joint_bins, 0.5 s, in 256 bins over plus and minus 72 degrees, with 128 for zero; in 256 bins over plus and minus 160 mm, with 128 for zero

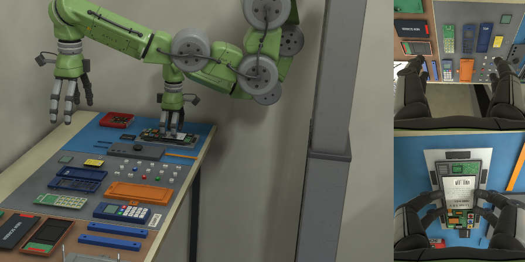R joints -7 -16 21 106 124 143 41, 384 -161 894, 0 0 -100, 0 100 0, 51, tips 18 -34 136, 18 33 135, -18 33 136, -18 -33 135. L joints 11 3 92 18 120 147 -160, 542 284 1110, 0 0 -100, 0 -100 0, 126, tips 18 74 147, 18 -74 147, -18 -74 147, -18 74 147. Torso joints 813. Base. Camera -27 1606 1616, 17 -92 -37, -98 -20 4

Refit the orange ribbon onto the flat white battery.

124 125 132 130 123 135 127 68 128 138 124 128 120 125 128 120 125 128 136 125 128 128 128 128 128 128 128 255 128 128 128 128 128 128 128 128 128 128 128 128 128 128 128 128
